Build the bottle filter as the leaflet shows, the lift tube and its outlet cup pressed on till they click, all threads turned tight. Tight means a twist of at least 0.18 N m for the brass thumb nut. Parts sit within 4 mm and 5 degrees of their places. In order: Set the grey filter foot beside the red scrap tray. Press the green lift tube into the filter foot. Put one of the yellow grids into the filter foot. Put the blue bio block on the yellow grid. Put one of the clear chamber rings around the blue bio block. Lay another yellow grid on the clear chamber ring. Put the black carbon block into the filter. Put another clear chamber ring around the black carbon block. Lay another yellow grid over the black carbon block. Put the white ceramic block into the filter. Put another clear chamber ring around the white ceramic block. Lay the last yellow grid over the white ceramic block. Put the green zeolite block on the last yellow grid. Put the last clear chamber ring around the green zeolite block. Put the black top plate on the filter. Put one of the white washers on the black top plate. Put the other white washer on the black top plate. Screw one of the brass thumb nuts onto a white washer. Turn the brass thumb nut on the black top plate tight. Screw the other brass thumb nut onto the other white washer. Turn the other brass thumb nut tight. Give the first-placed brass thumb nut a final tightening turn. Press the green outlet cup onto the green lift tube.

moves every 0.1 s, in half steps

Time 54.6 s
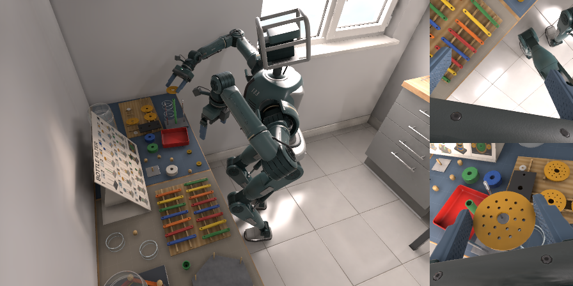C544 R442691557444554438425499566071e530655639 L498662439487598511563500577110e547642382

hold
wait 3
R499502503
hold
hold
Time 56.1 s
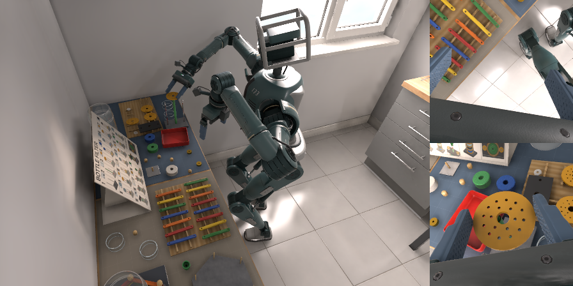C544 R443692543444554437425499566071e523650634 L498662439487598511563500577110e547642382

R504508477
R503506490
R501502497499500498500
hold
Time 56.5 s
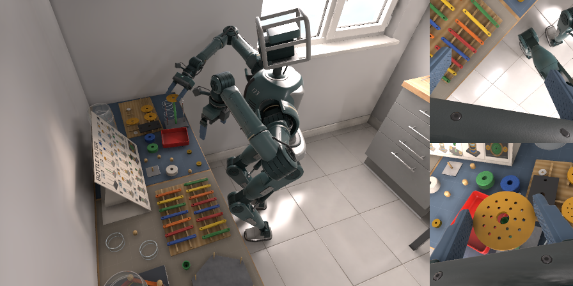C544 R444693541445555437425500566071e521648632 L498662439487598511563500577110e547642382

hold
R498502501
R499504503
R501508502
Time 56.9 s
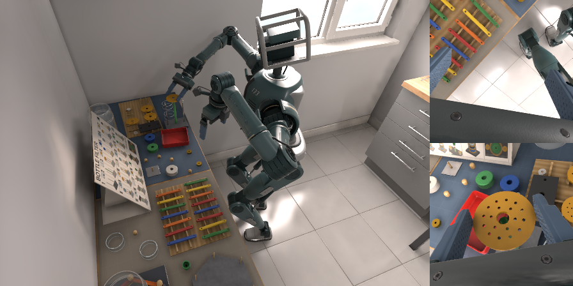C544 R444694541445555437425500566071e521648632 L498662439487598511563500577110e547642382

R500512500
R500520500
R500528500
R500544500
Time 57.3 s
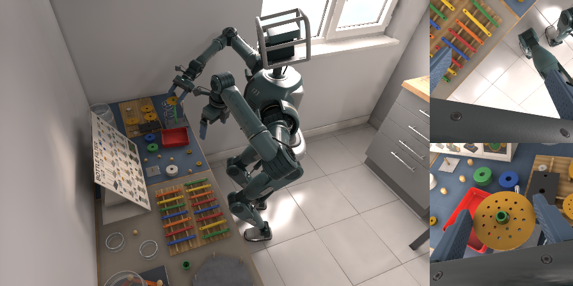C544 R444698541445555437425500566071e520650632 L498662439487598511563500577110e547642382

R500560500
R500572500
R500574500
R500576500
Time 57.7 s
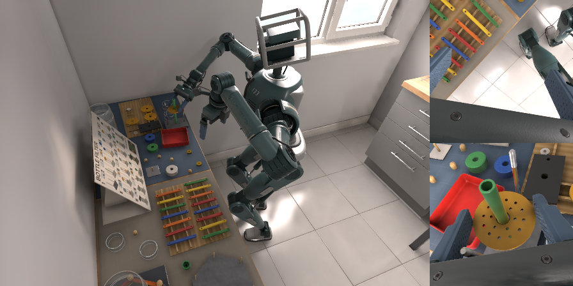C544 R443713541445555437425500566071e517657632 L498662439487598511563500577110e547642382

R501576502e491552499
R501576502e490552497
R500572500e494554496 Le502500499
R500564500e496552495
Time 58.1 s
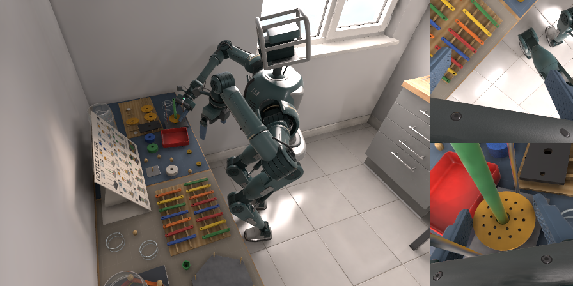C544 R443729541445555437425500566071e516669631 L498662439487598511563500577110e547642382

R502552499e499540496
R502536499e498530494
R500522500
R500512500
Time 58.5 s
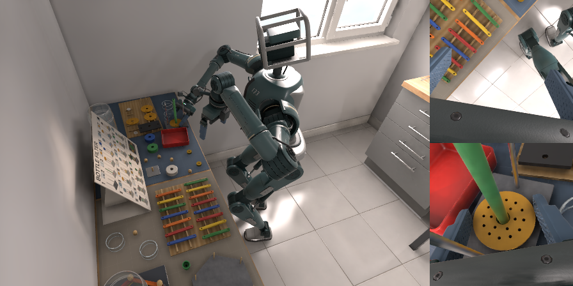C544 R443736541444554437425500566071e515675630 L498662439487598511563500577110e547642382

hold
hold
R500502500500500500511
hold
hold
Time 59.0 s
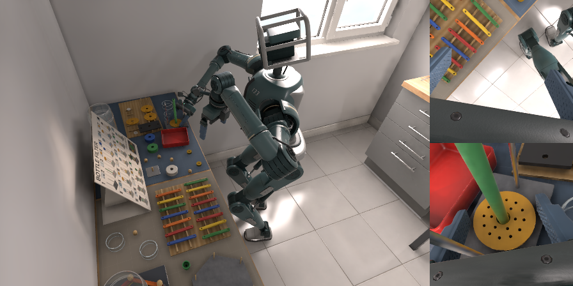C544 R443736541444554437425500566081e516676630 L499662439487598511563500577110e547642382

hold
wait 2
R507498508 L492506507501500502463
R516490519 L479514517
R528474534 L461526532504500505500
